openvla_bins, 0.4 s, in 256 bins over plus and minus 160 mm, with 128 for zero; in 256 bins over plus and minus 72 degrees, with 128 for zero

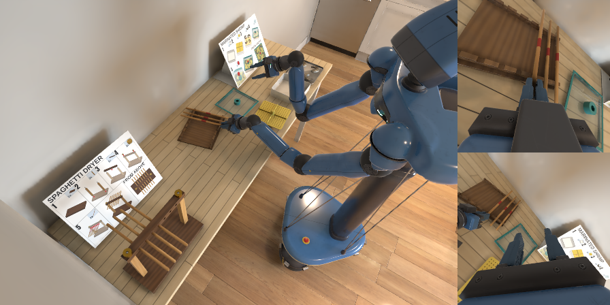R 127 -401 1435, -79 9 61, -20 -97 -12, 44. L -27 -149 1584, -67 0 74, 28 -92 26, 9. Base. Camera 1234, 4 -59 -81

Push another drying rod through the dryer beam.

128 128 128 128 128 128 119 112 143 69 127 129 125 0 128 128 128
